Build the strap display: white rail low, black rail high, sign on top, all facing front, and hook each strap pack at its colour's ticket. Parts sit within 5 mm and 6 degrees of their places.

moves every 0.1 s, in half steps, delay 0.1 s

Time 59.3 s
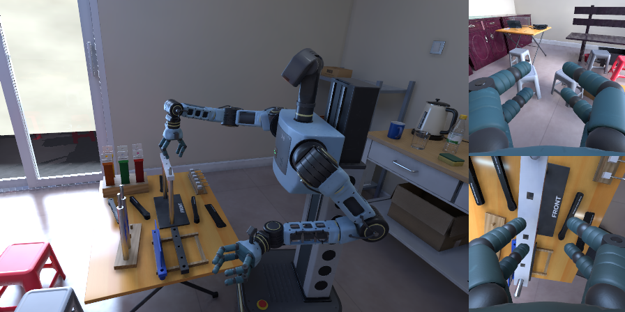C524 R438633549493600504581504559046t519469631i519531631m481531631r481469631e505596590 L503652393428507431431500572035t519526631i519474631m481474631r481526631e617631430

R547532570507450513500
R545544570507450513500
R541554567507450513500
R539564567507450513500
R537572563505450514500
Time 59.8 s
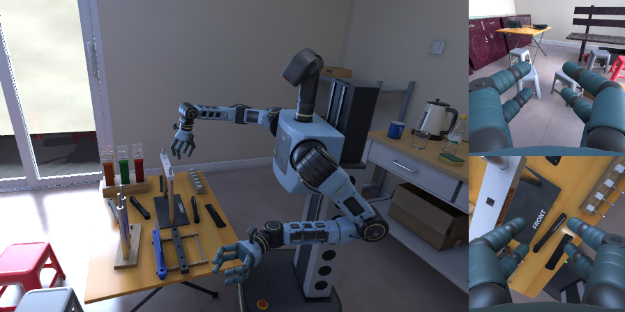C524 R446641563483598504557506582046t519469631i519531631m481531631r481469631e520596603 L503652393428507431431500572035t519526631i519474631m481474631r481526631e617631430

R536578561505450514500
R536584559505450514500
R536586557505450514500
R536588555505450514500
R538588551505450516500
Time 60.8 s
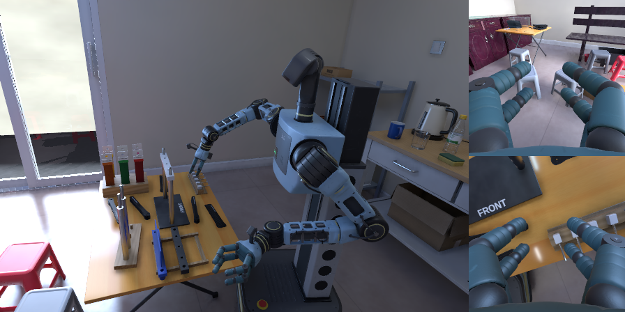C524 R459674583464593493493505600046t519469631i519531631m481531631r481469631e543589614 L503652393428507431431500572035t519526631i519474631m481474631r481526631e617631430

R550584532505456518500
R546574527503462518500
R535554519503472514500
R523532512501482508500
hold
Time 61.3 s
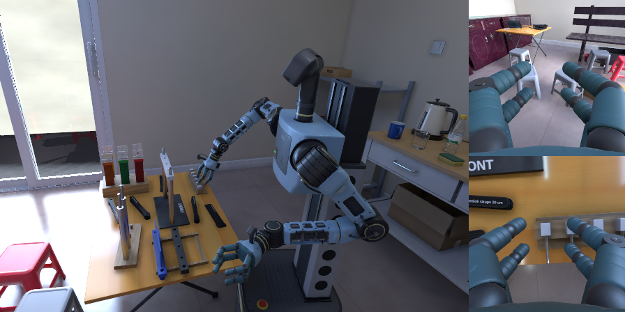C524 R467689588456588484467500594046t519469631i519531631m481531631r481469631e545589614 L503652393428507431431500572035t519526631i519474631m481474631r481526631e617631430

hold
hold
hold
hold
R500502498t500511500i500489500m500489500r500511500
R498504496t500507499i500490498m500490498r500510498
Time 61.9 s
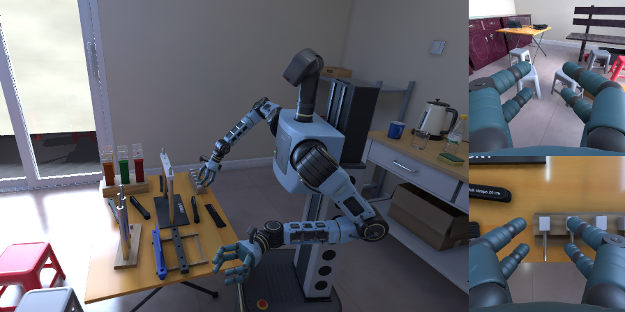C524 R468690589456588483464500593046t519469631i519531631m481531631r481469631e545589614 L503652393428507431431500572035t519526631i519474631m481474631r481526631e617631430

R500506496t500504500i500496500m500496500r500504500
R500508496t500502499i500497499m500497499r500503499
R500508496500502500500t500512497i500484495m500483495r500516495
R500508494t500504500i500497500m500497500r500504500
R500508494t500507498i500489497m500489497r500511497
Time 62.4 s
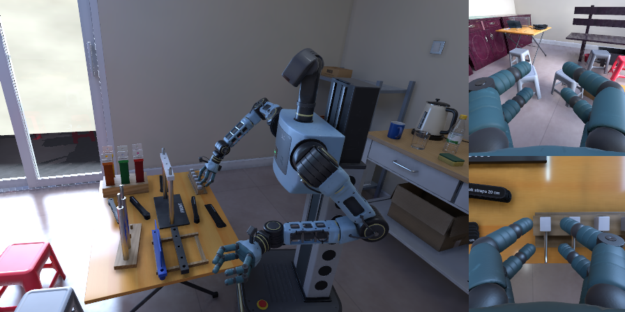C524 R468692588456588483465500594019t519482629i519517629m481516629r481483629e545590614 L503652393428507431431500572035t519526631i519474631m481474631r481526631e617631430

R500508496t500497501i500505502m500506502r500495502
R500508496t500498501
R500508496
R500508496
R500508496
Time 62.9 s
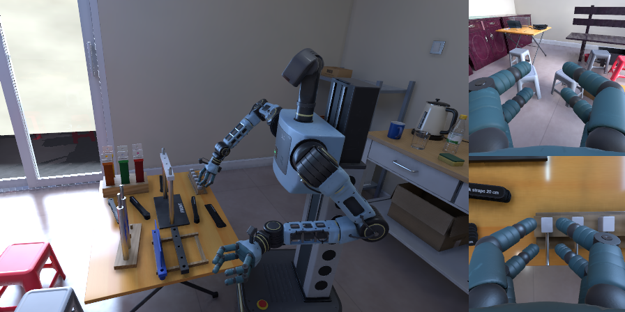C524 R468693588456588483465500594022t519480631i519519630m481519631r481481630e544591614 L503652393428507431431500572035t519526631i519474631m481474631r481526631e617631430

R500510498i500501501
R500514498
R500526498
R500534500502502500500
R500530500
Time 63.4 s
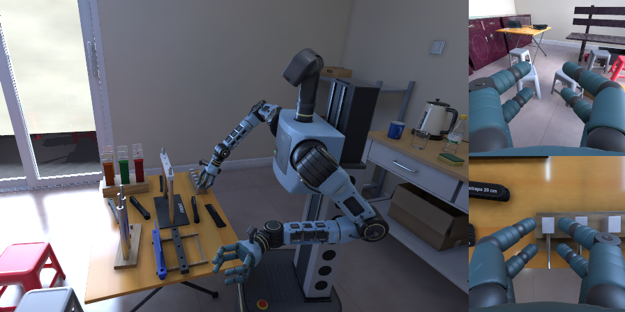C524 R468697587456588483465500594024t519480631i519520631m481520631r481480631e543594613 L503652393428507431431500572035t519526631i519474631m481474631r481526631e617631430

R500518500
hold
hold
hold
Rt500504501i500494500m500496501r500504501
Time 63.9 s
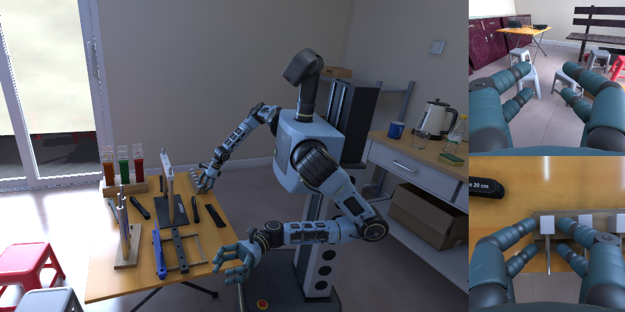C524 R468700587456588484466499594024t519480631i519520631m481520631r481480631e542595613 L503652393428507431431500572035t519526631i519474631m481474631r481526631e617631430

hold
Rt500505500m500495500r500504500
Rt500500499i500494500m500494500r500505500
Rt500503499i500498499m500498499r500502499
Rt500508498i500491497m500492497r500508497
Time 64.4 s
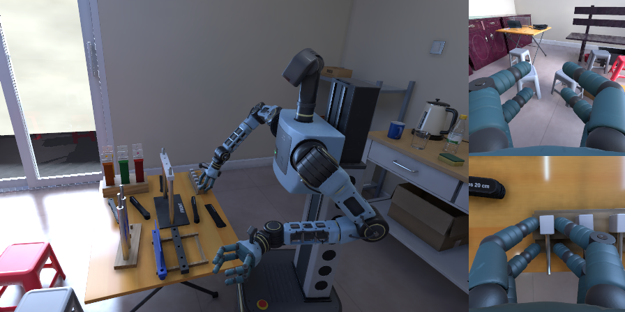C524 R468700587456588484466500594016t519483631i519515632m481514631r481485631e542595613 L503652393428507431431500572035t519526631i519474631m481474631r481526631e617631430

Rt500508498i500491497m500492497r500508497
R500498498t500507498i500489496m500491497r500509497
R500494498t500507497i500487495m500493497r500507497
R500478498t500509497i500485494m500494497r500506497
R500460498i500484494m500493497r500507497
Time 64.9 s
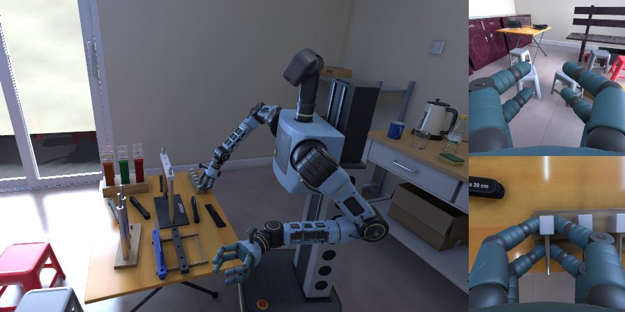C524 R468700587456588484466500594011t519486631i519514631m481506628r481493628e542595613 L503652393428507431431500572035t519526631i519474631m481474631r481526631e617631430

R500440496
R499424492i500485494r500506498
R490412473i500486494m500495498r500505498
R482404451t500511496i500484493m500493497r500507497
R472402424t500512495i500482492m500491496r500509496
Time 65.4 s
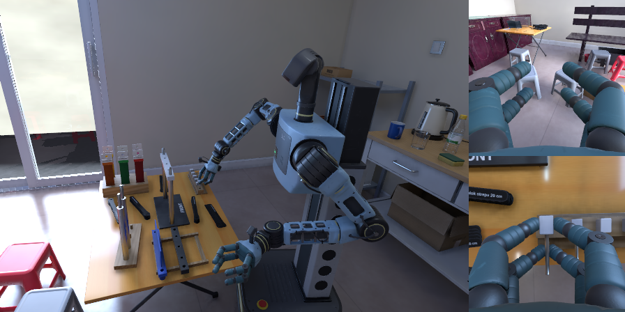C524 R467687586456588485466499594011t519486631i519513631m481506628r481494628e546588614 L503652393428507431431500572035t519526631i519474631m481474631r481526631e617631430

R465404407t500513495i500480491m500489495r500511495
R464406397500498500500t500514494i500479490m500488494r500512494
R462406393t500515494i500477489m500486493r500513493
R464404393t500513494i500480490m500489494r500511494
R468402393t500511496i500483492m500492496r500508496
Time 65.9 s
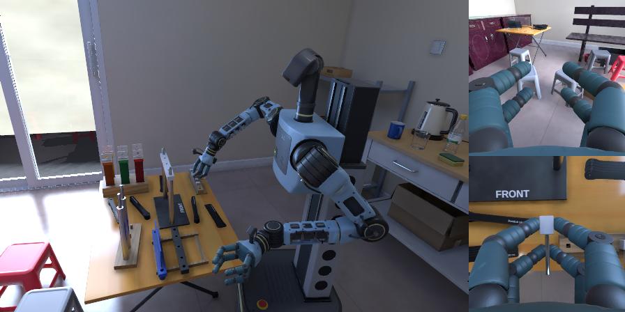C524 R460669568456588484466499594010t519487631i519513631m481505628r481494628e542589613 L503652393428507431431500572035t519526631i519474631m481474631r481526631e617631430

R472400396t500506498i500490496m500499499r500501499
R476398396i500489496e441526480
R476398394
R474400394r500503499
R470406389i500488495m500497499
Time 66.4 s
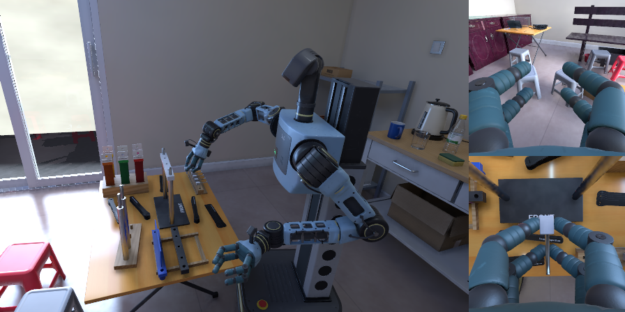C524 R455651548456588484465500594011t519486631i519514631m481507628r481493628e531594610 L503652393428507431431500572035t519526631i519474631m481474631r481526631e617631430

R466412391
R467424401
R472440418
R482460445
hold
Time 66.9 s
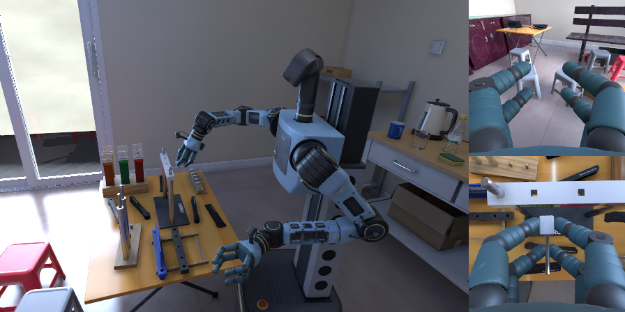C524 R448636530456589484465499594011t519486631i519514631m481507628r481493628e515599599 L503652393428507431431500572035t519526631i519474631m481474631r481526631e617631430

hold
R500496496
hold
hold
R486500493
R473502488502500500500
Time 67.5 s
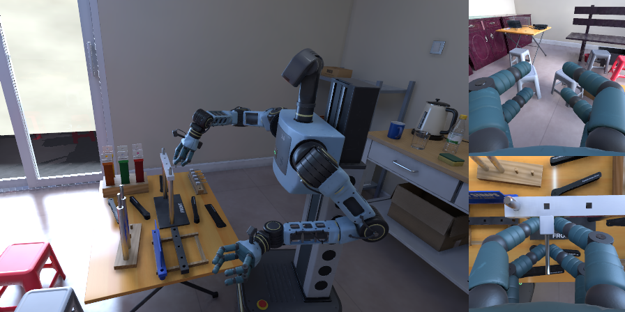C524 R448634527456588484465499594011t519486631i519514631m481507628r481493628e514599598 L503652393428507431431500572035t519526631i519474631m481474631r481526631e617631430

R461502483504500498500
R459502483
R469502488t500507497m500496498r500504498
hold
R494502498i500489496m500497499r500503499
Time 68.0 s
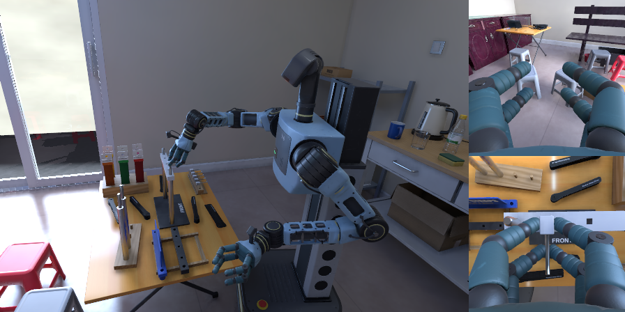C524 R441635525457589486465498594011t519486631i519514631m481506628r481493628e508600593 L503652393428507431431500572035t519526631i519474631m481474631r481526631e617631430

R498506500
R500512500i500488495m500496499r500504499
R500516498i500487495m500496498
R502512498
hold
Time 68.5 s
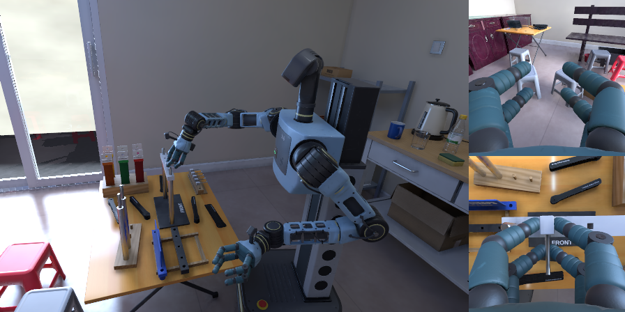C524 R440636525457589486465498594011t519486631i519514631m481506629r481493629e508601593 L503652393428507431431500572035t519526631i519474631m481474631r481526631e617631430

hold
R502500500
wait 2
R502506500
R502514500
R502520500
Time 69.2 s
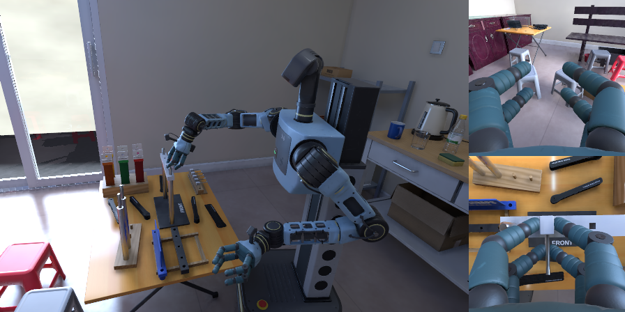C524 R440638525457589486465498594011t519486631i519514631m481506628r481494629e509602593 L503652393428507431431500572035t519526631i519474631m481474631r481526631e617631430

R502520500
R502514500
hold
hold
hold
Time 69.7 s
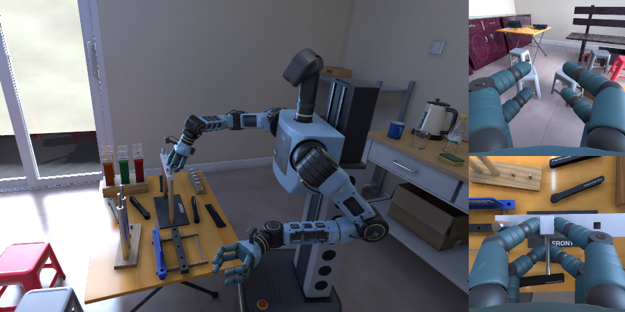C524 R440641525457589486465498594011t519486631i519514631m481506628r481494629e509602593 L503652393428507431431500572035t519526631i519474631m481474631r481526631e617631430

hold
Rt500505499i500491497m500497499r500502499
Rt500502500i500497499m500499500r500501500
Rt500499500i500501500m500501500r500499500
Rt500497500i500503500m500503500r500497500
R500502498t500495500i500505500m500505500r500495500
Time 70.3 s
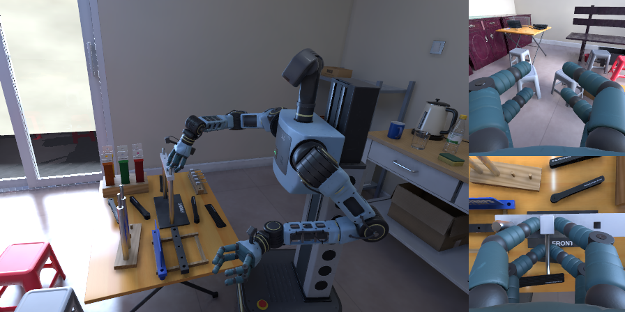C524 R440641525457589486465498594014t519485631i519515631m481508629r481492629e509602593 L503652393428507431431500572035t519526631i519474631m481474631r481526631e617631430

Rt500493500i500506500m500509501r500491501
Rt500493500i500506500m500509502r500491502
Rt500493501i500505500m500508502r500492502
R502496500
R502480500t499496501i500503500
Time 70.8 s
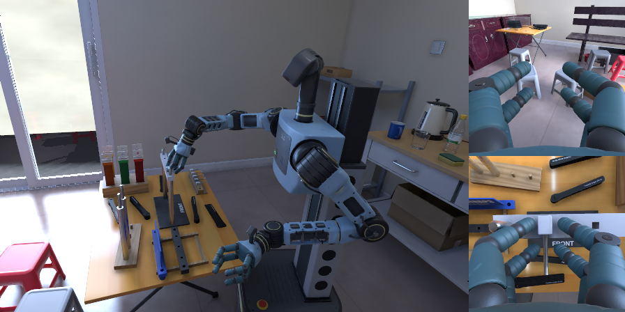C524 R440641525456589486465498594026t519479631i519521631m481518631r481483631e509603593 L503652393428507431431500572035t519526631i519474631m481474631r481526631e617631430

R502460500i500500499m500502500r500498500
R502438502t499500500i500498500
R501426508t500503500m500501500
R500434526
R499452546t501503500
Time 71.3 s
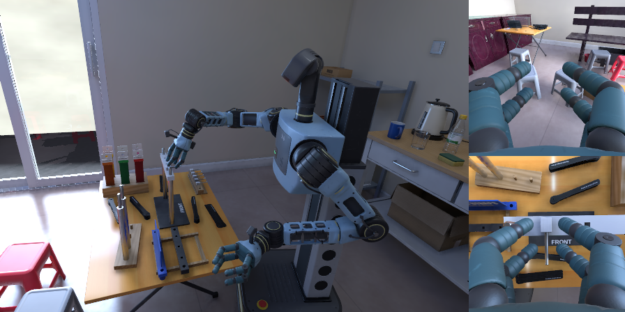C524 R440631526456589486465498594026t518478631i519520631m481520631r481480631e508599593 L503652393428507431431500572035t519526631i519474631m481474631r481526631e617631430

R500486576500498498500
R503514600t500501500
R505542619498498498500
R509560623
R513576621
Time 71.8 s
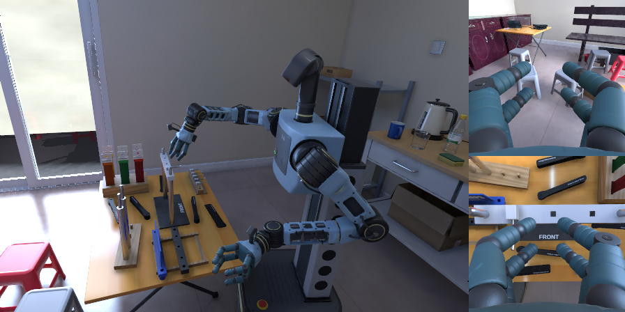C524 R440632541458589485464499593024t519480631i519520631m481520631r481480631e516597601 L503652393428507431431500572035t519526631i519474631m481474631r481526631e617631430

R520586616500498500500
R528594610500498500500
R532600605498498500500
R539604599
R541606597
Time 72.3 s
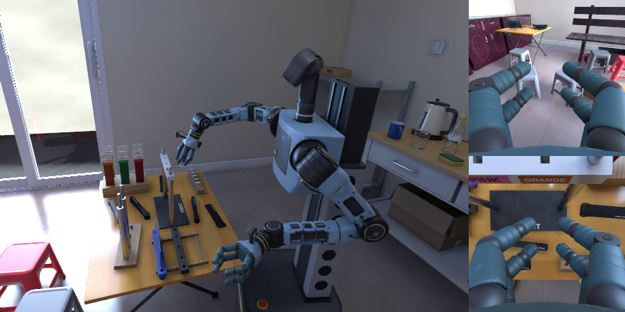C524 R445652565458589483463501593024t518480631i519520631m481520631r481480631e534593611 L503652393428507431431500572035t519526631i519474631m481474631r481526631e617631430

R543606595498500500500
R545604594
R549604594
R553604592500500502500
R556604588
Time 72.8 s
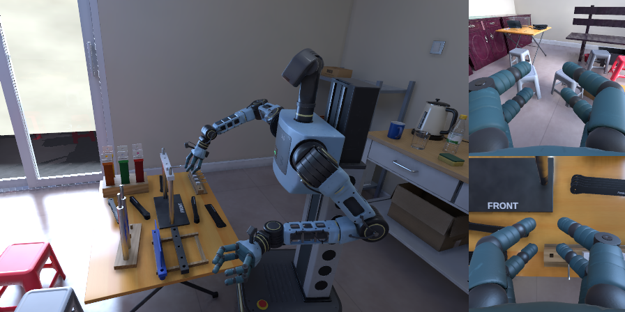C524 R453672582458589481463502593024t518480631i519520631m481520631r481480631e542590613 L503652393428507431431500572035t519526631i519474631m481474631r481526631e617631430

R558600587502502504500
R553588576
R545572564504504504500
R531548542
hold
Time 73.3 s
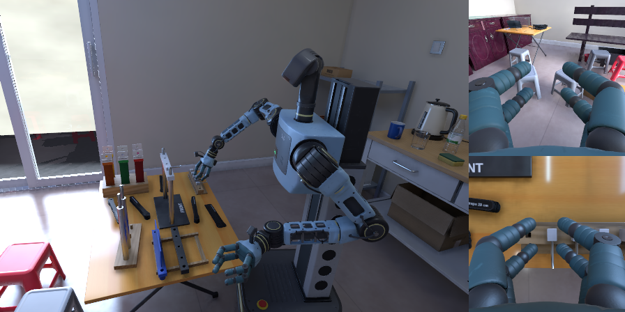C524 R463689596456588482464501593024t518480631i519520631m481520631r481480631e544590614 L503652393428507431431500572035t519526631i519474631m481474631r481526631e617631430

hold
R504502502
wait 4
R500498498
R500498496
hold
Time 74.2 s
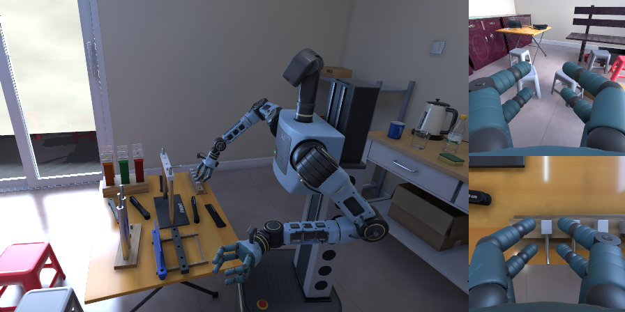C524 R464690597456588483464500593024t518480631i519520631m481520631r481480631e544590614 L503652393428507431431500572035t519526631i519474631m481474631r481526631e617631430

hold
hold
hold
R502510498
R504524498500498500500
R506536498
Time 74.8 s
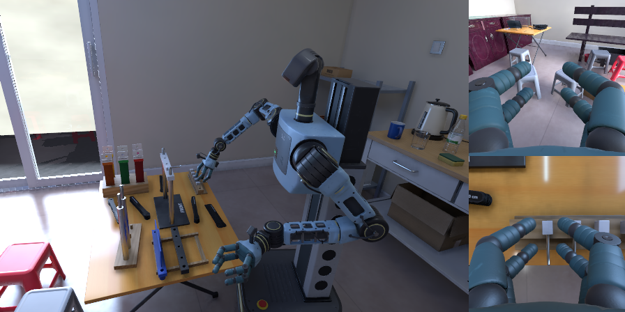C524 R464691597456588483464500593024t518480631i519520631m481520631r481480631e544590614 L503652393428507431431500572035t519526631i519474631m481474631r481526631e617631430

R506540498
R504542498
R502540498
R502530500
hold
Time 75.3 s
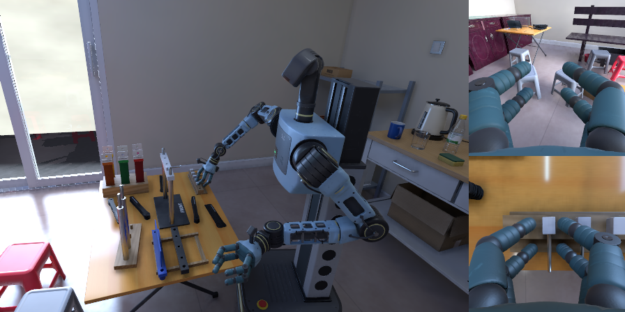C524 R464698597456588482463500593024t518480631i519520631m481520631r481480631e542595613 L503652393428507431431500572035t519526631i519474631m481474631r481526631e617631430

hold
hold
hold
Rt500506500i500495500m500496500r500504500
hold
Ri500495500m500496500r500504500
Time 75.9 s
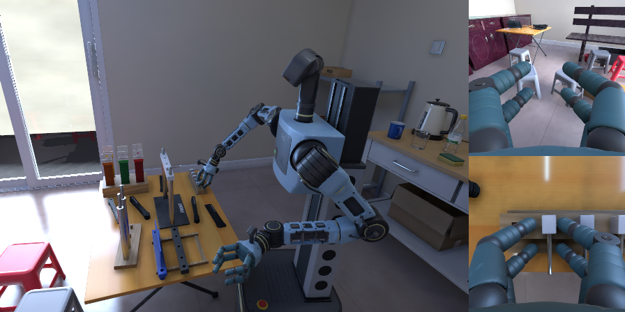C524 R464700597456588483463500593018t519483631i519517631m481518631r481482631e541596612 L503652393428507431431500572035t519526631i519474631m481474631r481526631e617631430

Rt500505500i500495500m500496500r500504500
Ri500500499m500496500r500504500
R500500498t500501499m500496500r500504500
Rt500506498i500491497m500494498r500506498
Rt500513494i500477491m500482492r500518492
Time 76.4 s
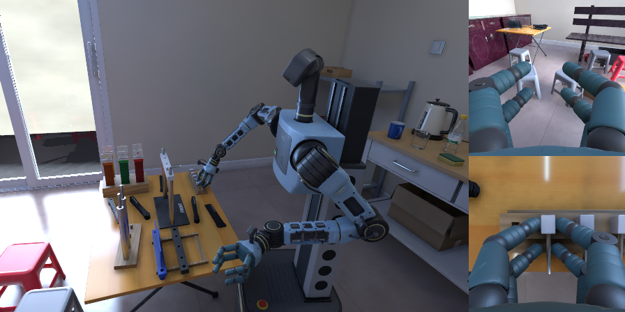C524 R464700597456588483463500593013t519487631i519516631m481512631r481488631e541596612 L503652393428507431431500572035t519526631i519474631m481474631r481526631e617631430

Rt500520490i500468483m500474484r500526484
R500496500t500517491i500473486m500481489r500519489
R500492498t500511495i500482492m500493496r500507496
R500474498t500506498i500488496m500499499r500501499
R500456498
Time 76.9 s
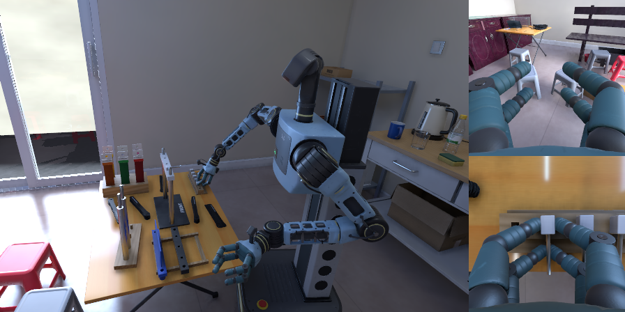C524 R464699597456588483463500593011t519488630i519515631m481506628r481494628e542596612 L503652393428507431431500572035t519526631i519474631m481474631r481526631e617631430

R498434494t500507497i500487495m500497499r500503499
R495416488t500508497
R483402465
R470392440500498498500t500510496i500484493m500494497r500506497
R460392417t500511496i500482492m500492496r500508496
